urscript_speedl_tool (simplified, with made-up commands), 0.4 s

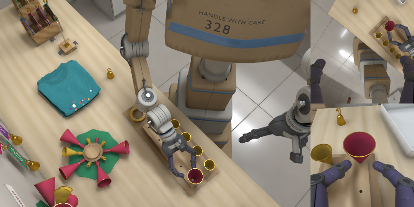R 136 1046 234, 46 61 -64, -82 3 -57, 37, tips 0 -27 146, 0 26 147. L 316 705 231, 0 100 0, -100 0 9, 126, tips 0 75 146, 0 -74 147. Base. Camera 1130, 2 90 43, 100 -2 0

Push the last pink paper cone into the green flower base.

right: speedl(in_tool([0.004, -0.001, 0.016, 0.03, 0.06, -0.11]), a=5)
right: rq_move(181)
right: set_thumb([0.000, 0.000, 0.000])
right: set_index([0.000, 0.000, 0.000])
left: speedl(in_tool([0.000, 0.000, 0.000, 0.00, 0.00, 0.00]), a=5)
left: rq_move(0)
left: set_thumb([0.000, 0.000, 0.000])
left: set_index([0.000, 0.000, 0.000])
set_base([0.000, 0.000, 0.000])
